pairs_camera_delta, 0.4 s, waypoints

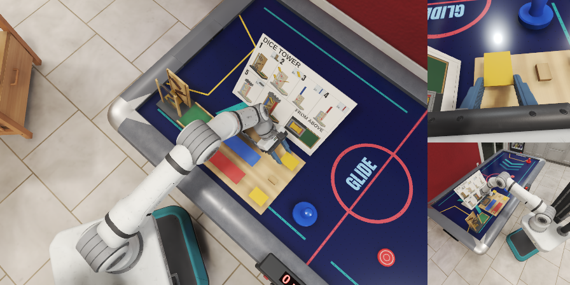R 271 52 1342, 53 67 51, -67 70 -23, 48. Base. Camera 2103, 0 -31 -95

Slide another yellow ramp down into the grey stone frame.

position x=-109 y=-85 z=-43 rotation rx=+4.9 ry=-5.3 rz=+2.0 grip=-3
